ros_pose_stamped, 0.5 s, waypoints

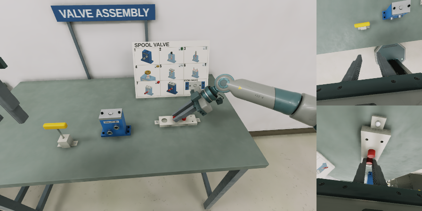R 599 -139 34, 2 71 -71, -100 3 0, 19. L 406 322 297, 0 0 -100, -2 -100 0, 48. Camera 137 -8 558, 72 -7 -69, -10 -99 0
right_pose: {position: {x: 0.5986, y: -0.1392, z: 0.0342}, orientation: {x: -0.644, y: 0.662, z: 0.268, w: 0.274}}
right_gripper: {position: 0.0185}
left_pose: {position: {x: 0.4062, y: 0.3220, z: 0.2966}, orientation: {x: -1.000, y: 0.012, z: 0.000, w: 0.000}}
left_gripper: {position: 0.0484}

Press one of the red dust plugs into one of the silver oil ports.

right_pose: {position: {x: 0.5555, y: -0.1079, z: 0.0748}, orientation: {x: -0.734, y: 0.602, z: 0.171, w: 0.265}}
right_gripper: {position: 0.0123}
left_pose: {position: {x: 0.4061, y: 0.3217, z: 0.2967}, orientation: {x: -1.000, y: 0.012, z: 0.000, w: 0.000}}
